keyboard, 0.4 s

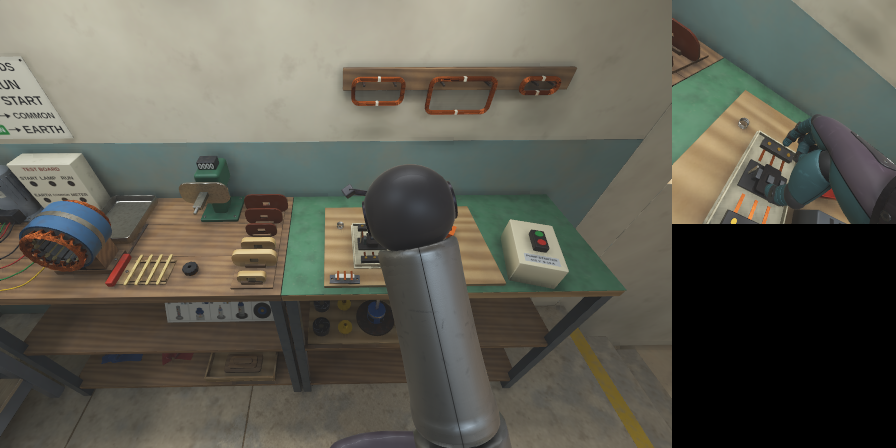R 99 615 660, -9 100 0, -2 0 100, 39, tips 15 10 124, 15 84 125, 6 44 74, -10 40 66, -21 39 60. Camera 730, 0 69 72, 100 0 0

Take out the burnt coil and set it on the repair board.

> d10 f15 s8 x1
